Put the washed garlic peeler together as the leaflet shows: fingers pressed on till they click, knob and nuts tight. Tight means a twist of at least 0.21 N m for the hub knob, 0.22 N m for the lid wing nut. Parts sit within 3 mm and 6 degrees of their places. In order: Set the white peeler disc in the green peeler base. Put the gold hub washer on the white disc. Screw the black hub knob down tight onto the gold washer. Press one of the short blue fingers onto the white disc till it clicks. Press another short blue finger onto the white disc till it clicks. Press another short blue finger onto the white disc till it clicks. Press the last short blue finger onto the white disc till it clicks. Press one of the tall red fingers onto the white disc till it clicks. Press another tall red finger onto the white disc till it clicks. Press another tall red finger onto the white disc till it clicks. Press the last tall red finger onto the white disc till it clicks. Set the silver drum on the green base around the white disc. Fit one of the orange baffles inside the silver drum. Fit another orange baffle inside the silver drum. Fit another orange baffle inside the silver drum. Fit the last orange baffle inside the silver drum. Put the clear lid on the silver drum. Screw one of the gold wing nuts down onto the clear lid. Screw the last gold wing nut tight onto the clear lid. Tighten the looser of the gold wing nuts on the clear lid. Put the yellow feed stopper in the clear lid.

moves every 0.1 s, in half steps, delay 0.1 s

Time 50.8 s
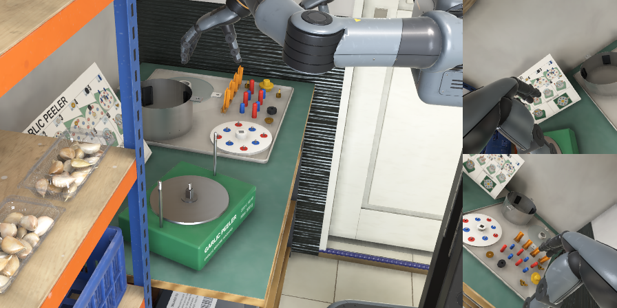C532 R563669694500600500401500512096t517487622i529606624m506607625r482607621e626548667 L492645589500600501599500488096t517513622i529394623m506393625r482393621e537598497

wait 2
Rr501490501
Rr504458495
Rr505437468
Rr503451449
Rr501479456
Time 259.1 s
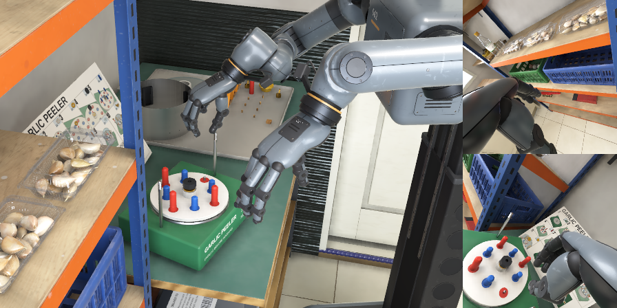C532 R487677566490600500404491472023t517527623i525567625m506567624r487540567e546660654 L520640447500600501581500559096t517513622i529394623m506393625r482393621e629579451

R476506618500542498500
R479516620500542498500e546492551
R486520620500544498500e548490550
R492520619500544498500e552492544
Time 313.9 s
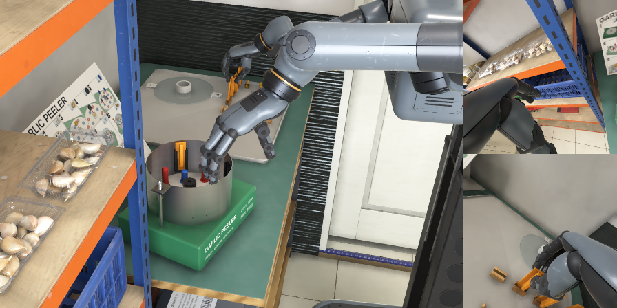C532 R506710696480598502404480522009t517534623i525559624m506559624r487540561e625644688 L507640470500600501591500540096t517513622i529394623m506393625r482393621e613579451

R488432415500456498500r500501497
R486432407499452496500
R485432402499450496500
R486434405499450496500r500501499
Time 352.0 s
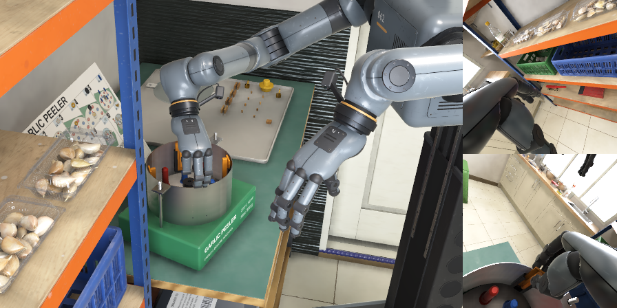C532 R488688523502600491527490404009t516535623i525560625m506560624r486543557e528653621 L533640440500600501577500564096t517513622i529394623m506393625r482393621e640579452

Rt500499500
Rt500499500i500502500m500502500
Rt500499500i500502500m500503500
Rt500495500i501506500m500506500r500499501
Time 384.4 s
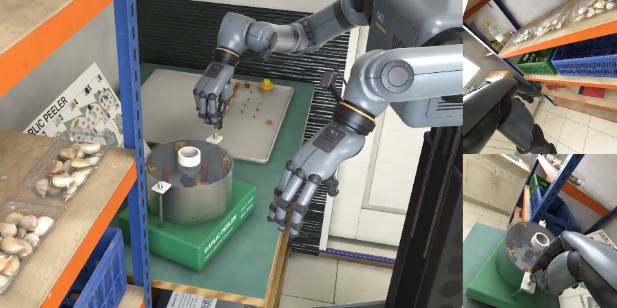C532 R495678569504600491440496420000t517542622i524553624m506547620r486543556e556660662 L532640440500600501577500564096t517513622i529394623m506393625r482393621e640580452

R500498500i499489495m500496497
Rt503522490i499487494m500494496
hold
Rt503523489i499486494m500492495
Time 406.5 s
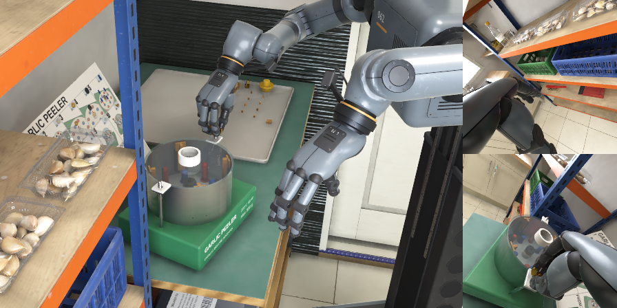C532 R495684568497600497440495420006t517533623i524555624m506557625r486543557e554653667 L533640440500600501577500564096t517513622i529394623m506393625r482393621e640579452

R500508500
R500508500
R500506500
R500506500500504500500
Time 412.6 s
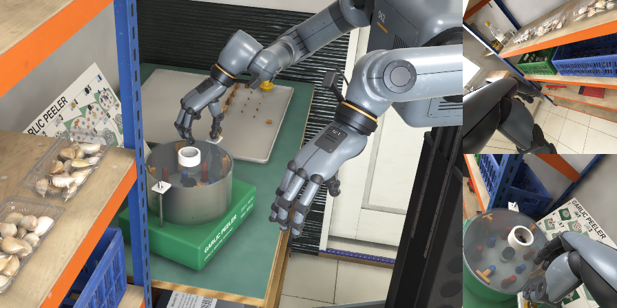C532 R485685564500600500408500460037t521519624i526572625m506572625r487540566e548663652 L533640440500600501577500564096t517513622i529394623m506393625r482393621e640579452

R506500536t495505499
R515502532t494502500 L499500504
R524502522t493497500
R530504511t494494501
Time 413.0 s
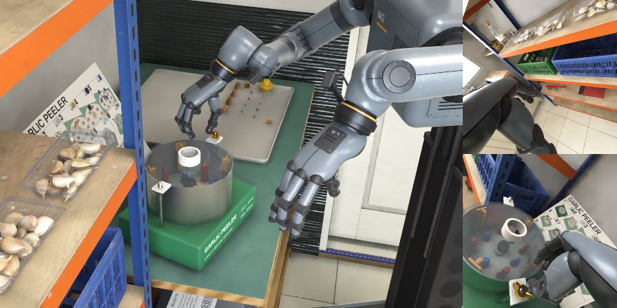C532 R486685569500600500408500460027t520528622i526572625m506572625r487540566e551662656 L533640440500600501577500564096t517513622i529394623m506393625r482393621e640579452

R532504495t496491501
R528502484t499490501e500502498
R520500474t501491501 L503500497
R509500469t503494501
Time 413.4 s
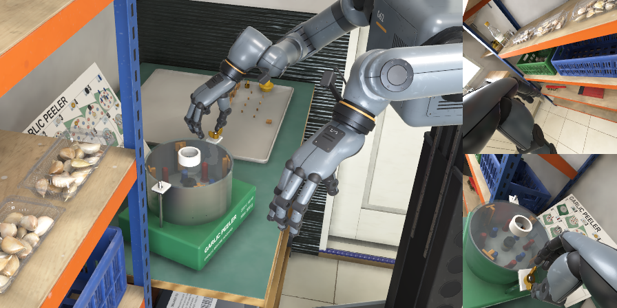C532 R492685569500600500408500460033t513523623i526572625m506572625r487540566e553663657 L532640441500600500577500564096t517513622i529394623m506393625r482393621e640579452

R497500469t504496501 L500500498
R488500473t505499500
R491500484t505502500
Rt504504500
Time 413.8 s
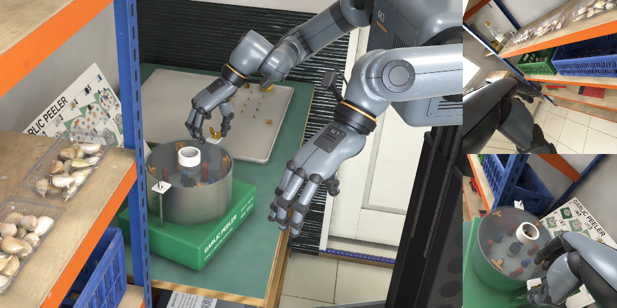C532 R492685563500600500408500460041t514514624i526572625m506572625r487540566e550664652 L533640441500600500577500564096t517513622i529394623m506393625r482393621e640579452

Rt503506500
Rt502507500
R496500499t501506499
R486500497t500506499
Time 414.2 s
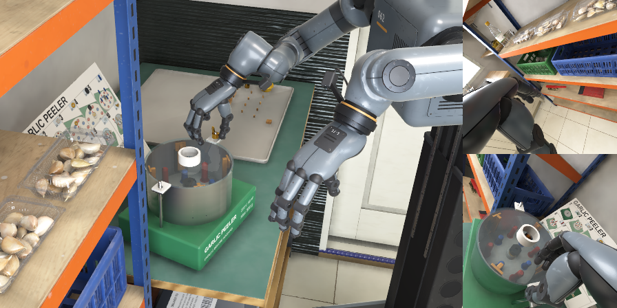C532 R492685562500600500408500460038t518517624i526572625m506572625r487540566e549664651 L533640440500600501577500564096t517513622i529394623m506393625r482393621e640579452

R476500497
R473500502t499505499
R474500508
R478500518t499505500
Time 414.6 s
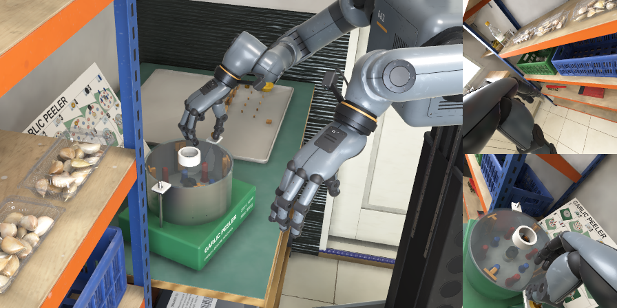C532 R487685562500600500408500460036t518520623i526572625m506572625r487540566e548663650 L533640440500600501577500564096t517513622i529394623m506393625r482393621e640579452

R484500525
R495502530t498503500
R503502531t497501500 L499498504
R512502529t496498500
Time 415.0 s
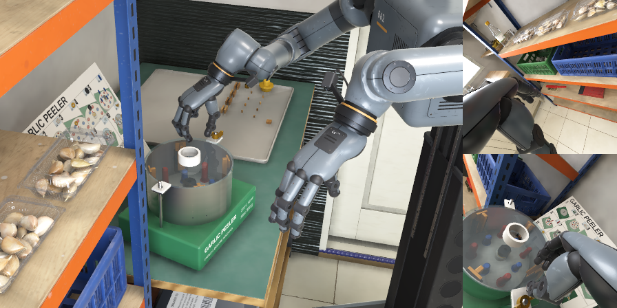C532 R485685566500600500408500460031t519525623i526572625m506572625r487540566e549662653 L533640440500600501577500564096t517513622i529394623m506393625r482393621e640579452

R521502523t496496500
R528502514t497494500
R530502505t498493501
R528502492t499492501 L502500498
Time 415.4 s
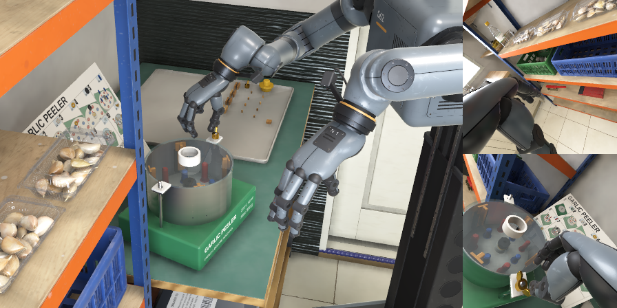C532 R489685571500600500408500461030t515526623i526572625m506572625r487540566e553662657 L532640441500600501577500564096t517513622i529394623m506393625r482393621e640579452

R524502483t500493501
R515500477t502494500
R508500473
R500500471t503498500
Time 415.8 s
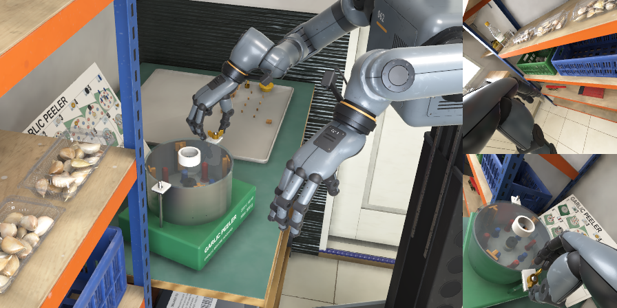C532 R493685567500600500408500460038t514518623i526572625m506572625r487540566e553664655 L533640441500600501577500564096t517513622i529394623m506393625r482393621e640579452

R493500474t504500500
R490498481t504502500
R490498492t504504500
R495498495t503506500
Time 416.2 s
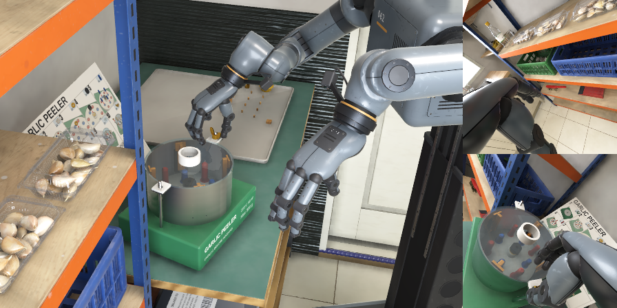C532 R492685563500600500408500460041t516515623i526572625m506572625r487540566e550665652 L533640441500600500577500564096t517513622i529394623m506393625r482393621e640579452

R498494498t503507500
R502482500t503509500
R505472503t502509500e492490507
R503480503t500507500
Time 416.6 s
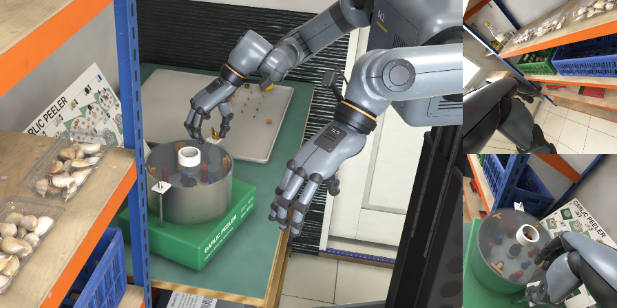C532 R492683563500600500408500460038t519518624i526572625m506572625r487540566e549664652 L533640441500600501577500564096t517513622i529394623m506393625r482393621e640579452

Rt499506499
R500500502t498500500
Rt498498500
Rt499497500
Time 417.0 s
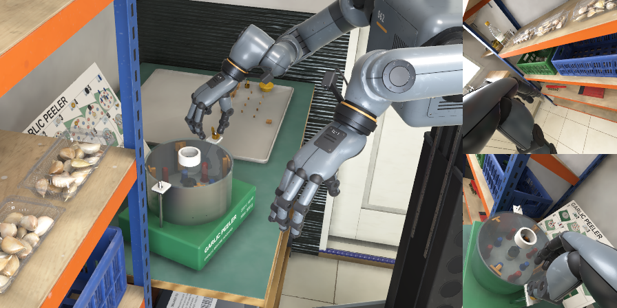C532 R492681563500600500408500460032t518524624i526572625m506572625r487540566e549663652 L533640440500600501577500564096t517513622i529394623m506393625r482393621e640579452

hold
R501486504
R503464513
R506454536
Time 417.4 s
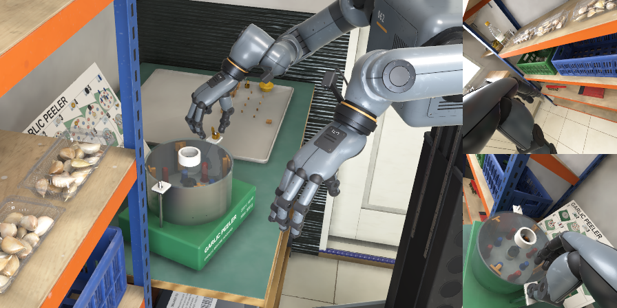C532 R493679564500600500408500460034t517521624i526572625m506572625r487540566e548662652 L533640440500600501577500564096t517513622i529394623m506393625r482393621e640579452

R511460570
R513470581
R511480570
R508488545
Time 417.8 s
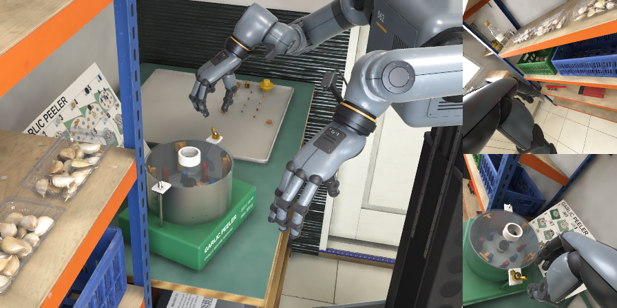C532 R494672576500600500408500460034t517521623i526572625m506572625r487540566e554659661 L533640440500600501577500564096t517513622i529394623m506393625r482393621e640579452

hold
hold
R498500498
hold
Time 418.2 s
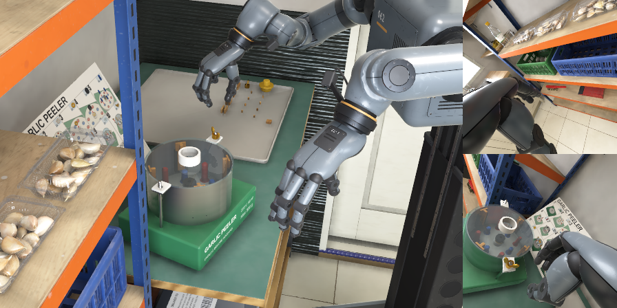C532 R496670581500600500408500460034t517521623i526572625m506572625r487540566e557658665 L533640440500600501577500564096t517513622i529394623m506393625r482393621e640579452

hold
R500500502
R499500504
hold
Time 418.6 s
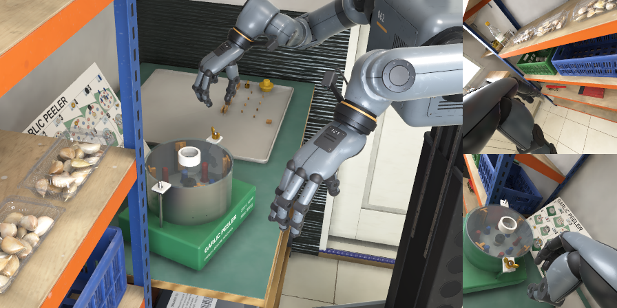C532 R495670582500600500408500460034t517521623i526572625m506572625r487540566e557658665 L533640441500600500577500564096t517513622i529394623m506393625r482393621e640579452

hold
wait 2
Rt500496501i501505501m500496498
Rt500486502i502516502m500483487
Rt500475500i502523501m500474470
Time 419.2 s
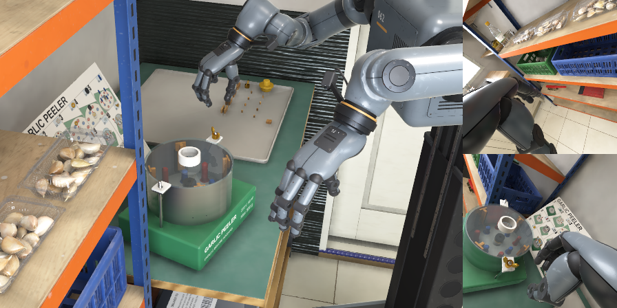C532 R495670582500600500408500460037t517519624i526576626m506569623r487540566e557658665 L533640440500600501577500564096t517513622i529394623m506393625r482393621e640579452

Rt500473498i502526498m500478462
Rt500480497i502517497m500490471
Rm500498482
Rt500496499
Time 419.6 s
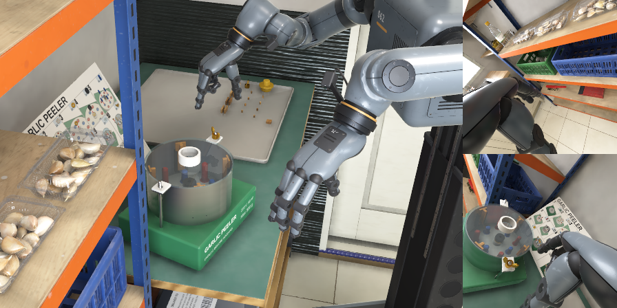C532 R495670582500600500408500460066t517491623i529603624m506544584r487540566e557658665 L533640440500600501577500564096t517513622i529394623m506393625r482393621e640579452

Rm500500495
R499500504t500502500i499493501m500500498
R494502525500504500500t500508502i499488501
R486506554500508500500t500513502i499486501
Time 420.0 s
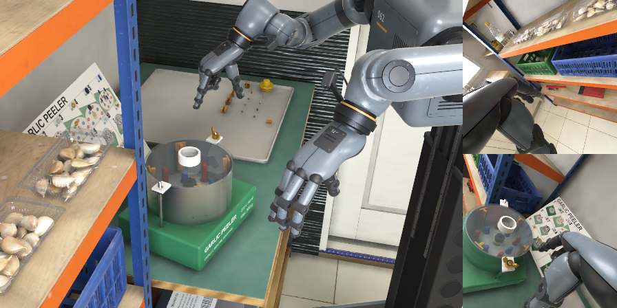C532 R495670583500600500408500461067t517488622i528600625m506544575r487540566e559658666 L533640440500600501577500564096t517513622i529394623m506393625r482393621e640579452

R479510585500512500500t500513501i499488500
R474514607500516500500i499488500
R472514617500516500500i499489500
R472514617500516500500t500504499i499488500
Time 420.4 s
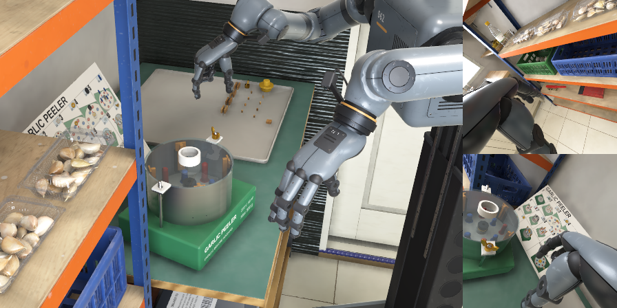C532 R491672599500600500405500469045t517503625i527585625m506544575r487540566e568656673 L533640440500600501577500564096t517513622i529394623m506393625r482393621e640579452

R474516617500518500500t500510500i499488500
R476518618502520500500t500511500i499488500
R480518618502520500500t500509500i499487500
R484520617502518500500t500508500i500494500
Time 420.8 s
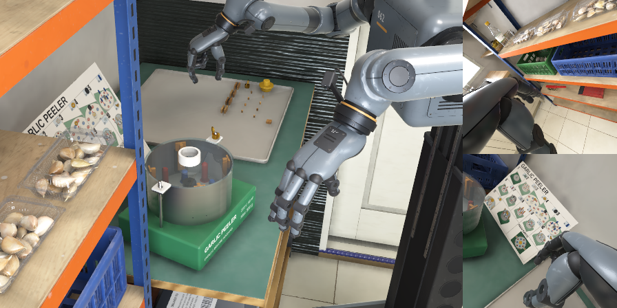C532 R485676625500600500402500482029t517512624i526570625m506544575r487540566e582654678 L533640440500600501577500564096t517513622i529394623m506393625r482393621e640579452

R486520618502518500500t500509500i500495500
R488520618500520500500t500511500
R492524619500522500500t500512500
R499526616502522500500t500505499i499495498
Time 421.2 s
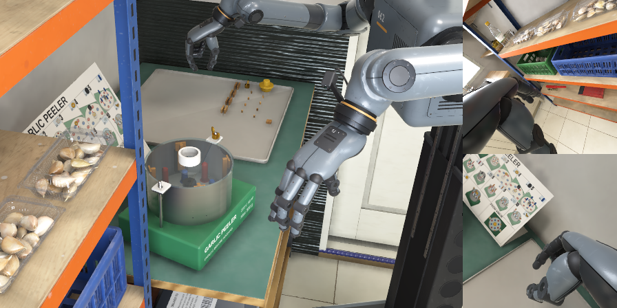C532 R482681655500600499400500498012t517524624i525562625m506544575r487540566e592654679 L533640440500600501577500564096t517513622i529394623m506393625r482393621e640579452

R507528616502522500500t501512497i499486495m500500497r500500498
R515532616502522500500t500502500i500500499m500500499r500500501
R526536612502524500500t500507499i500497499m500500499r500500499
R535538608502524500500t501511496i500493497m500500497r500500497e535500498
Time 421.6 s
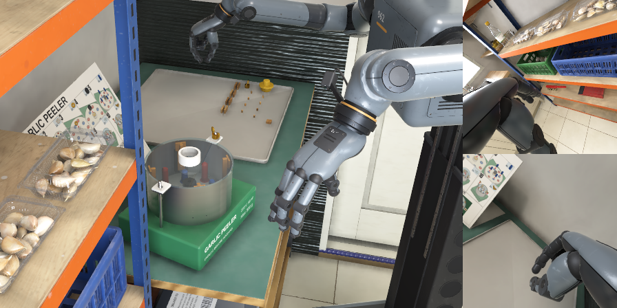C532 R483686678500600500401500513000t517533622i524553622m506544573r487540565e596654679 L533640440500600501577500564096t517513622i529394623m506393625r482393621e640579452

R545542604500524500500t500498501i501505502m500500502r500500501
R552542600500524500500t499494502i501509503
R559544595502526500500m500500503
R564546592502526500500
